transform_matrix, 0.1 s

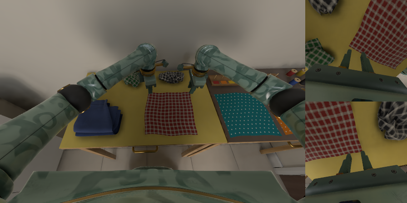R 542 -208 817, 0 0 -100, 100 0 0, 29. L 536 16 828, 0 -3 -100, -97 -22 1, 29. Base. Head 0 58. Camera 157 0 1305, 53 0 -85, 0 -100 0
right matrix: 0.002 1.000 0.005 0.542 1.000 -0.002 0.005 -0.208 0.005 0.005 -1.000 0.817; gripper: 0.029
left matrix: 0.222 -0.975 -0.001 0.536 -0.975 -0.222 -0.025 0.016 0.024 0.006 -1.000 0.828; gripper: 0.029
base: 0.000 0.000 0.000
head: -0.001 1.011

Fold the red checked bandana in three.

right matrix: 0.002 1.000 0.005 0.544 1.000 -0.002 0.001 -0.208 0.001 0.005 -1.000 0.812
left matrix: 0.128 -0.992 -0.003 0.540 -0.992 -0.128 -0.016 0.016 0.016 0.005 -1.000 0.822
